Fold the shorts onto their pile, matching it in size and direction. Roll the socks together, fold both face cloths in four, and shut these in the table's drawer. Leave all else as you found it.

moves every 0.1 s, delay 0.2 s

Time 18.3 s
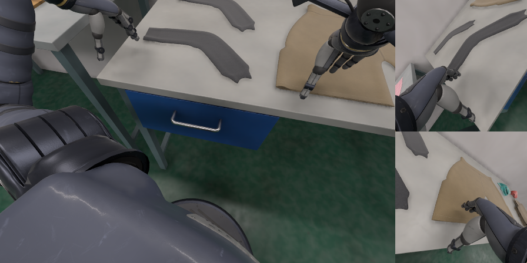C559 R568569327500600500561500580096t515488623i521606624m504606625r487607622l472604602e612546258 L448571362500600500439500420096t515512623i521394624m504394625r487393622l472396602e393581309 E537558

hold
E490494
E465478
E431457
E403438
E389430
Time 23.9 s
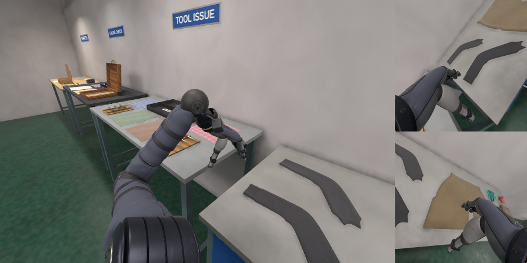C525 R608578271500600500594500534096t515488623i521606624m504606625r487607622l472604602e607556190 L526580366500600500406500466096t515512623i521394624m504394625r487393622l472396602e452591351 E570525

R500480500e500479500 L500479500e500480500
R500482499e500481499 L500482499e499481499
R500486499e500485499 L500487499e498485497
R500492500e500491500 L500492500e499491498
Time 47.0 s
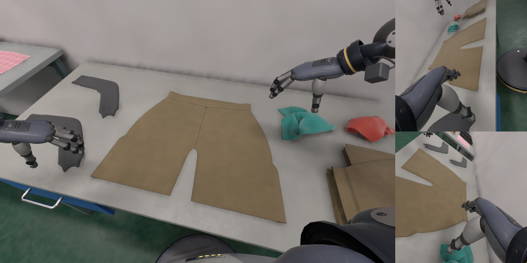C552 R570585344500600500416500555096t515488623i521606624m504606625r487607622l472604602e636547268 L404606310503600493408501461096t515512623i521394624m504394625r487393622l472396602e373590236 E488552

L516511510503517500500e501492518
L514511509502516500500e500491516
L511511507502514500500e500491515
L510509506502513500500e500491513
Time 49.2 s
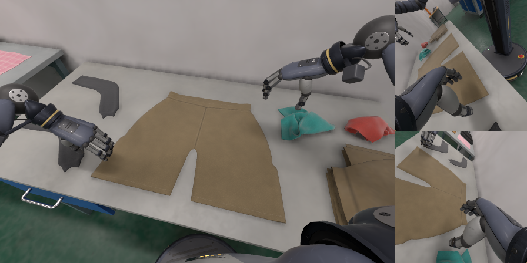C552 R562587348502600502416500554075t515502624i521591625m504592625r488592622l472596606e632562277 L418619320500600500403500522075t515498624i521409625m504408625r488408622l472404606e374581256 E488552

R462511521504499498500t501518499i500492500m500497500r500495500l500492501 L500502500501500500500t500495500i500504500m500505500r500505500l500507501
R463511522504499498500t500501500i500499500m500499500 Lt500493500i500503500m500502500l500502500
R463511522504500498500t501516498i500489499m500492499 L500501500t499500500i500501500r500502500
R463512522504500498500t499495500i500499500m500496500 L499502500t500490499i500506499m500504499r500501500
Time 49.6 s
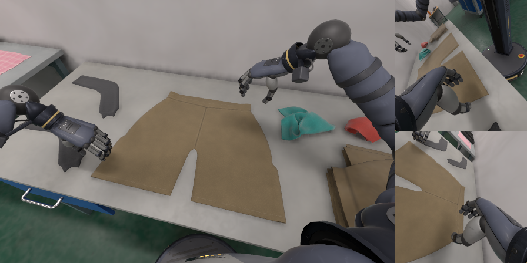C552 R546592358505600507415500553051t516517624i521582626m504585625r488582622l472584609e619578295 L418620320500600500403500523055t515488624i521417626m504418625r488417622l472416609e374581255 E488552

R463513521504499498500m500498500 L499503499t500502500i500501500m500501500
R464513521504499499500 L500502499t500502500
R465513522504499499500 L501502500
R465513522503499498500i500501500 L501502500500500501500
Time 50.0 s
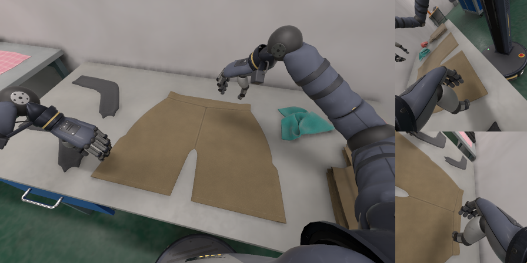C552 R529597368508599512415500552049t515515624i521579626m504580625r488581622l473583609e605584307 L418621320500600500403500522048t515483624i521421625m504420625r488419622l473417609e374581255 E488552

R465514522503499498500 L500503500
R464514522504499498500 L499503500
R465515522504499499500 L500503500
R466515523504499499500 L500503500
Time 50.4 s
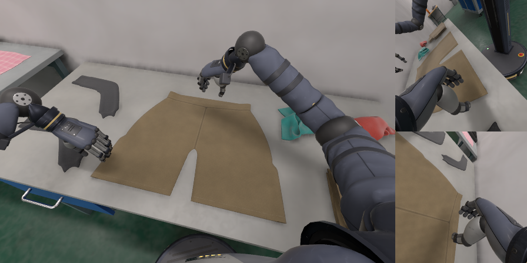C552 R513603378511598517414501551051t515514624i521580626m504580625r488581622l473583609e590586315 L418622320499600500403499522052t515486624i521420626m504419625r488419622l473417609e374582255 E488552

R466516523504499499500 L500503500
R466516523504499499500 L500503500
R466517523503499499500 L500504499
R467517523503499499500 L500505499
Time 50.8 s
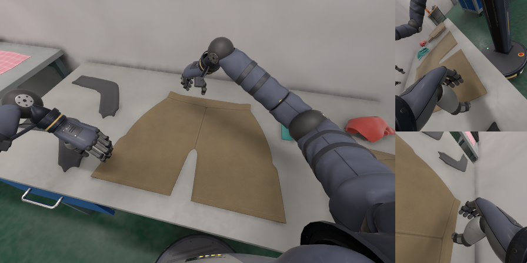C552 R498610389513597522413500549052t515514624i521580626m504580625r488581622l473583609e574587321 L418624321499600500403499522052t515486624i521420626m504419625r488419622l473417609e375582255 E488552

R467518523503499499500 L500505500
R468518524503499499500 L500504500
R468519524503499499500 L500505500
R468519524504499500500 L500505500
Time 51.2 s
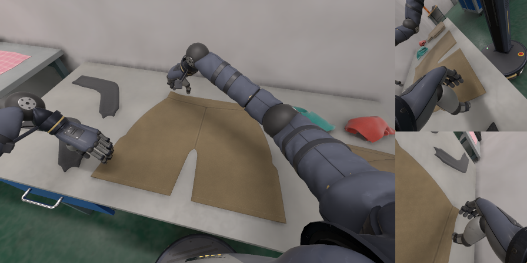C552 R482617399515596525412501548052t515514624i521580626m504580625r488581622l473583609e557585324 L418626320499600500403499522052t515486624i521420626m504419625r488419622l473417609e375583255 E488552

R474516519503500500500 L501504500
R483512513502500500500 L501503500
R492506508502500500500
hold
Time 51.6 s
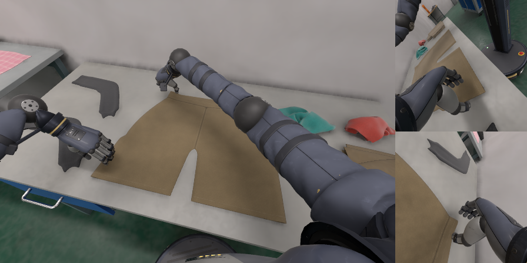C552 R471624408516594529412501547052t515514624i521580626m504580625r488581622l473583609e536579324 L418628320499600500403499522052t515486624i521420626m504419625r488419622l473417609e375583254 E488552

R501501501
L500500500
hold
R501503500e503498502 L500502499500500499500
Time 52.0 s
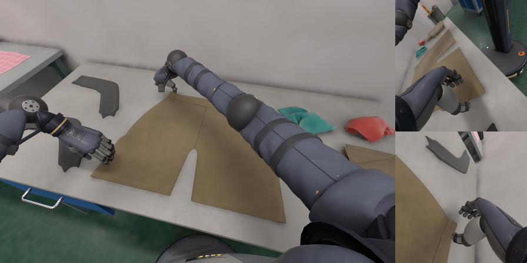C552 R468626410516594530412500547052t515514624i521580626m504580625r488581622l473583609e531577323 L418628320499600500403499522052t515486624i521420626m504419625r488419622l473417609e375584255 E488552

R501506500e502497502 L500504499e499498499
R501509501e499499500 L500507499499500499500
R500511501e496501498 L500509499499500498500
R500513501e494501498 L500510499499500497500
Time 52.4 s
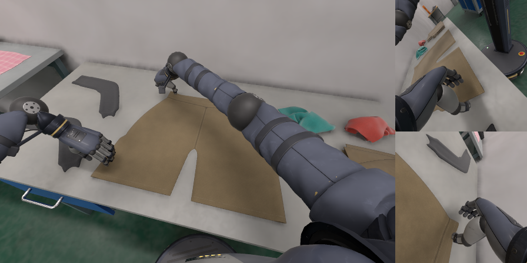C552 R469628410516594530412500547052t515514624i521580626m504580625r488581622l473583609e532576324 L418629320500600500403500523052t515486624i521420626m504419625r488419622l473417609e375584254 E488552

R500513501e493499498 L500510499500500497500
R500511501e494498497 L501508499500500498500
R501507500 L501506500
R501504500
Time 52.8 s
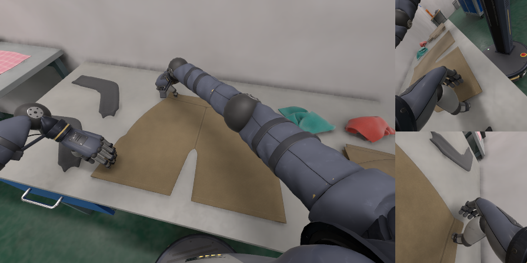C552 R469633410516594530412500547052t515514624i521580626m504580625r488581622l473583609e529576323 L418634320504600499403504522052t515486624i521420626m504419625r488419622l473417609e376585254 E488552

hold
hold
L500500499500500499500
hold
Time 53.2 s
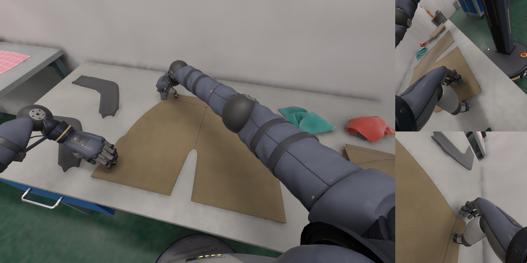C552 R469635411516594530412500547052t515514624i521580626m504580625r488581622l473583609e528576322 L419635320505600499403505523052t515486624i521420626m504419625r488419622l473417609e376586254 E488552

L500500500500500500500
R500501500 L500500500
R500502501 L500501500
R500503501 L500502500
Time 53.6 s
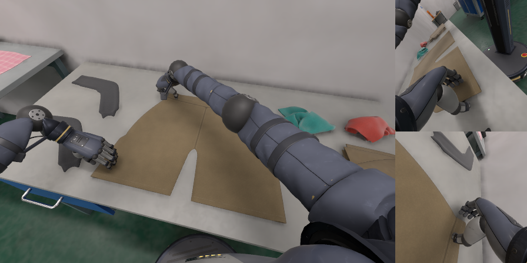C552 R469635411516594530412500547052t515514624i521580626m504580625r488581622l473583609e528576323 L419635320505600499403506523052t515486624i521420626m504419625r488419622l473417609e376586254 E488552

R500503501 L500503500
R501504501 L500503500
R501503501 L501503500
R502505501 L501503500
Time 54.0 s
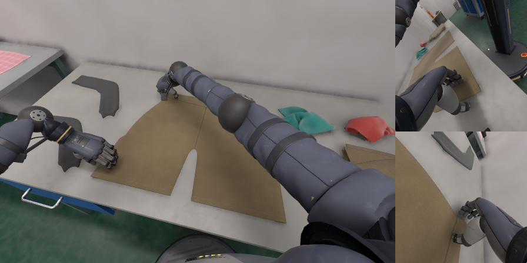C552 R469636411516594530412500547052t515514624i521580626m504580625r488581622l473583609e526575322 L418636320505600499403506523052t515486624i521420626m504419625r488419622l473417609e376586254 E488552

L500503500
R502505500499500500500
L500504501t501500500
Rt501500500
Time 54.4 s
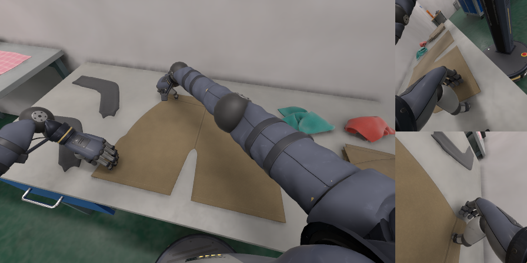C552 R469636412515594531412499547052t515513624i521580625m504580625r488581622l473583609e523574322 L419637320505600499403505523052t514487624i521420626m504419625r488419622l473417609e376587254 E488552

L499503500
Rt501500501
R502505501
Lt501500501
hold
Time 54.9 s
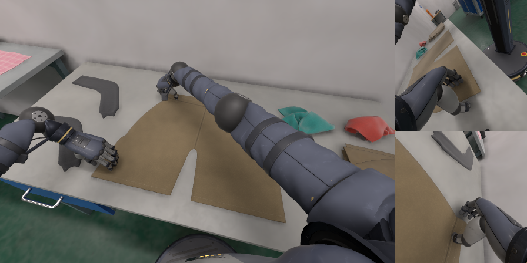C552 R469636412515594530412499547052t515513624i521580625m504580625r488581622l473583609e523574322 L418637320505600499403505523052t515487624i521420626m504419625r488419622l473417609e376587254 E488552

Rt500502500i500498500m500498500r500497500l500498500 L500503501t501497501i500503500m500503500r500503500l500502500
Rt500504500i500495500m500495500r500495500l500496500 Lt501495500i500505500m500505500r500505500l500504500
R503505500t500505499r500495500l500496500 L501503500i500505500m500505500r500505500l500504500
Ri500495500m500495500r500495500l500496500 L503503500i500505500m500505500r500505500l500504500
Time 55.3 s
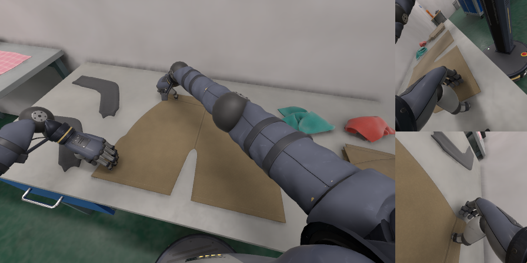C552 R469636412515594530412499547051t515514625i521580625m504580625r488580622l473582609e522573321 L418636320505600499403505523051t515486625i521420626m504420625r488420622l473418609e376587254 E488552

R504505499t500505500i500495500m500495500r500495500l500496500 L504503500t500495500i500506500m500505500r500505500l500504500
Rt500504500i500495500m500495500r500495500l500496500 L503503499t500495500i500506500m500505500r500505500l500504500
R503505499t500504500i501494500m500495500r500495500l500496500 L502503499t500494500i500506500m500505500r500505500l500504500
R504506500t500505500i501494500m500495500r500495500l500496500 L502503499t500494500i500506500m500505500r500505500l500505500
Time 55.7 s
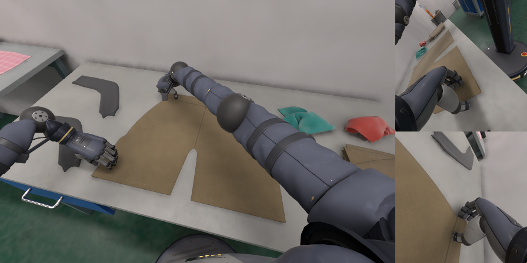C552 R469636412515594530412499547044t515516624i520577626m504574625r488575622l472578609e526575322 L419636320505600499403505523044t515485625i521426626m504426625r488425622l473422609e376587254 E488552

R504506500i501494500m500495500r500495500l500496500 L503503500t500493500i500506500m500505500r500505500l500505500
R504506499t500506500i500494500m500495500r500495500l500495500 L503503500t500493500i500506500m500505500r500505500l500505500
Rt500506500i500493500m500495500r500495500l500495500 Lt500492500i500506500m500505500r500505500l500505500
Rt501506500i500493500m500495500r500495500l500495500 Lt500492500i500506500m500505500r500505500l500505500
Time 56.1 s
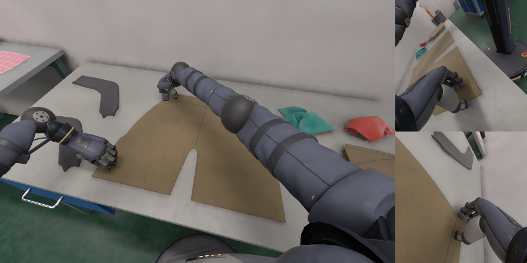C552 R470636411515594531412499547036t515520625i521574626m504568625r488568622l472572609e528576323 L420636320505600499403505523034t515482625i521434626m504432625r488432622l473428609e376587254 E488552

Rt501507500i500492499m500495500r500495500l500494500 L500504500t500491499i500507500m500505500r500505500l500505500
Rt501507500i500491499m500495500r500495500l500494500 Lt500491499i500507499m500505500r500505500l500505500
R503506500t500507499i501492499m500495500r500495500l500494500 L501504500t500491499i500508499m500505500r500505500l500505500
Rt501508499i501494500m500495500r500494500l500494500 Lt501493499i500508499m500506499r500505500l500505500
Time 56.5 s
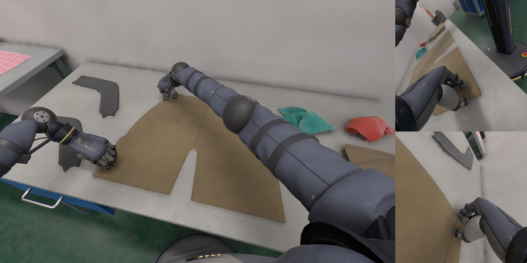C552 R470636411515594531412499547024t515525625i520568626m504561625r488561622l472565609e529577323 L421636320505600499403505522020t515476625i521442626m504439626r488439622l472435609e376587254 E488552

R502505500t501508499i500494500m500495500r500494500l500494500 Lt501493500m500506500r500505500l500505500
Ri500494500m500495500r500494500l501494500 L499504500t501494500i500507498m500505500r500505500l500505500
Rt500505500i500493499m500494500r500494500l501494500 Lt501494500m500505500r500506500l500506500
Rt500506500i500492499m500494500r500495500l500494500 Lt501493500m500506500r500506500l500506500
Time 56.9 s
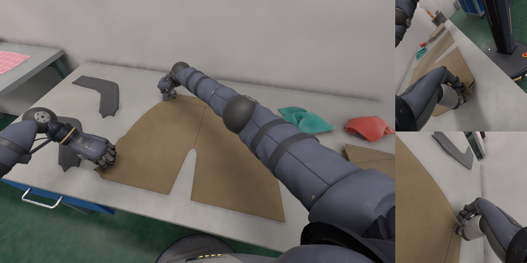C552 R470636411515594530412499547011t515532625i521561626m504555626r488554622l472557610e529577323 L421637320505600499403505523006t514468625i521448626m504446625r488445622l472442609e376587254 E488552

Ri500492499m500494499l500495500 Lt501492499m500506499l500506500
Rt500508499i500493499 Lt501493498i499502499m500502499
Rt500504499i500492498 Lt501488496i499506498m500503498
Rt501507498i500495498 Lt502484495i499508497m500504498
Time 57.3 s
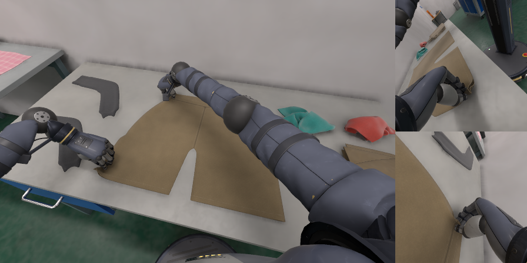C552 R470636411515594530412499547003t515535625i521555626m504549626r488548622l472550610e529577323 L421636320505600500403505523000t514465626i522450625m504451626r488452622l472449610e376587254 E488552

Rt501512497i499493498m500496499
Rt502516495i499492497m501495498
hold
Rt502518494i499491496m501495497 Lt502483495i499509497
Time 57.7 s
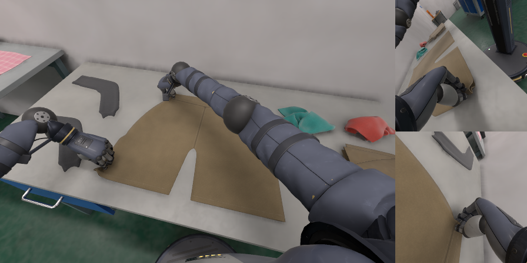C552 R470636411515594530412499547001t514535625i521553626m504549626r488547622l472549610e529577323 L421636320505600500403505523000t514465625i521450625m504451626r488453622l472451609e376587254 E488552

R503502500t504530487i499484493m500491495 L500499500t504471488i498515493m501507496
R503499500500500500500t506543476i498477488m501487492 L501494499t506457477i497523488m502511493
R504493500500500501500t507547472i496475487m502485491e516501504 L502485499t508453472i497525486m502513492
R504487499501500502500i494477488e520498507 L504477499
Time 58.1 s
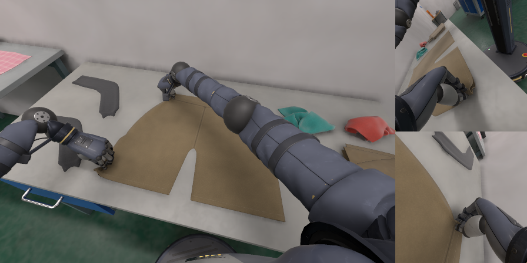C552 R470636411515594530412499547000t515537625i522552626m504549626r488547622l472549610e530577323 L421636320505600499403505523000t514464625i521451625m503451626r488453622l472451609e376587254 E488552

R505484499501500503500i496475487e521498507 L506474499i497527485m502508495
R505484499i496473486e517500503 L507475498t508461475
R505485499500500502500e516500503 L508476498m501510495
R506485499500500502500t506540477i497476488m502487492 L509476498500500501500
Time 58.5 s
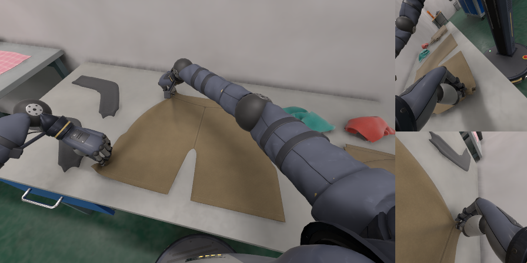C552 R471632410513594531412497547000t514540624i522552626m504549626r488547622l472549610e538577325 L422629319505600499403505523000t513457623i521450626m504455623r488453622l472451609e375584254 E488552

R507485499500500502500t505538480i497477489m502488493 L511476497
R508485499501500503500t506542476i496475488m502487492 L513477497t508460475
R509486498t506537480i497478489m503488493 L514478497
R510487498500500502500t505534483i498479490m503489494 L515479497
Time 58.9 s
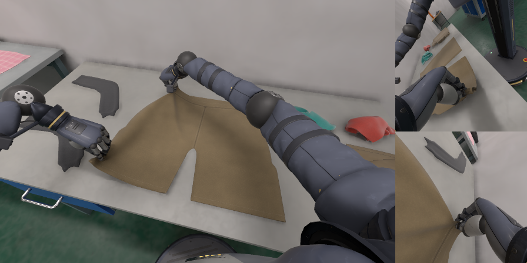C552 R474624410510594531412494547000t514540625i521552626m502548626r488547622l472549610e545577326 L427616318504600499403504523000t514457623i522450626m505455624r488453622l472451609e375581255 E488552

R508489498t505535482i497479490 L512484497
R506493498500500501500t504531486i497481492m501490495 L509489497
R503496499t503524490i498485494m499491495 L505494498
hold
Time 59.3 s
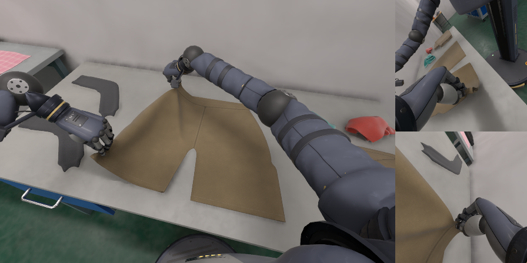C552 R478619409507594532412491547000t515540625i521553626m505549627r488547622l472549610e552577327 L432608317504600499403504523000t514456623i522449626m505455624r488453622l472451609e375579258 E488552

hold
Rm503492496 L500500500
Ri501484494
hold
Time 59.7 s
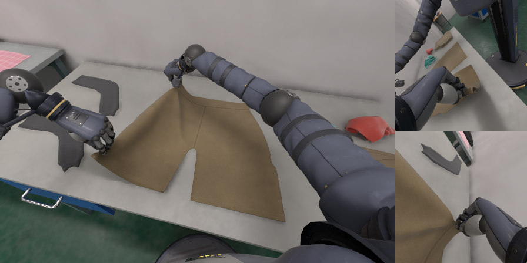C552 R479618409507594532412490547000t513540625i518553626m502549626r488547622l472549610e553577327 L434606316504600499403504523000t514456623i522449626m505455624r488453622l472451609e375579259 E488552

hold
Rm501491495
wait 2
R502496499500500501500 L504494499
R505492499t503524490 L509488498
